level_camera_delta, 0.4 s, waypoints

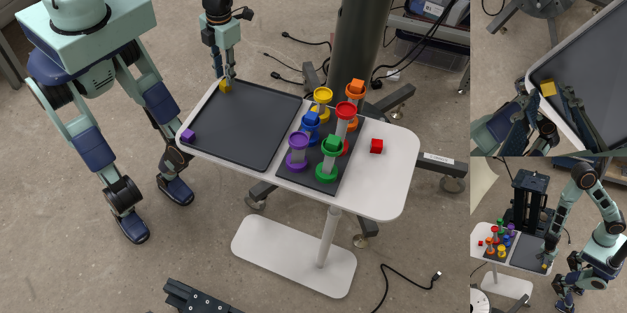R -72 758 881, 0 100 0, 67 0 -74, 36. Base. Camera 1519, -4 79 61, 100 6 0

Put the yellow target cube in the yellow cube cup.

R499515499500500500500 B500500500
